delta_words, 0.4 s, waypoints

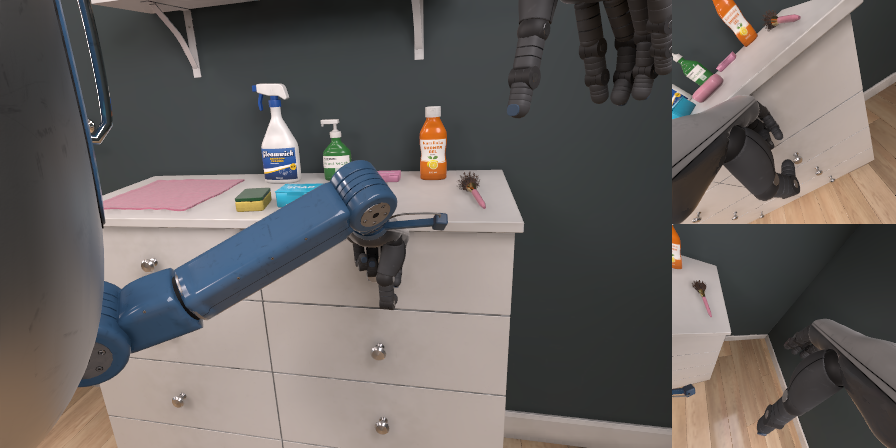R 264 44 544, 0 100 0, 86 0 51, 136, tips 21 -15 175, 30 148 177, 6 149 178, -18 150 173, -40 147 146. L 80 412 779, 1 100 6, -24 6 -97, 27, tips 23 -32 155, 24 -99 156, 9 -62 105, -14 -57 94, -30 -56 84. Camera 454, -2 32 95, 100 7 0

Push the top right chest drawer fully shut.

R right 1 down 1 away 1 L left 1 up 1 near 1 tipaway 0 open 1t500499500i500497501m500500500l500500500
